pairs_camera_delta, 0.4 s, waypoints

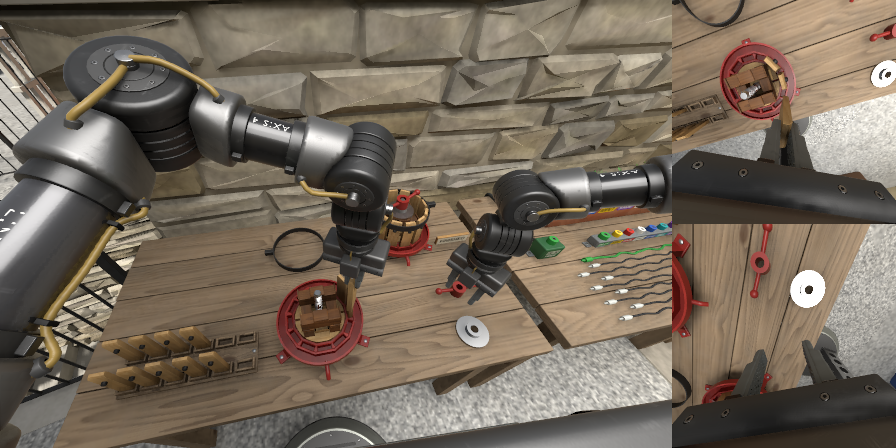R 306 164 622, -1 69 72, 65 55 -52, 50. L 36 114 525, 0 69 73, 94 25 -23, 11. Base. Camera 776, 0 -69 -73

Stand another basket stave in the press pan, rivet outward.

R: position x=+0 y=+0 z=+0 | L: position x=-1 y=+66 z=+70 rotation rx=+0.3 ry=-0.1 rz=+0.2 grip=-11 | base forward=+0 left=+0 turn_left=+0.0
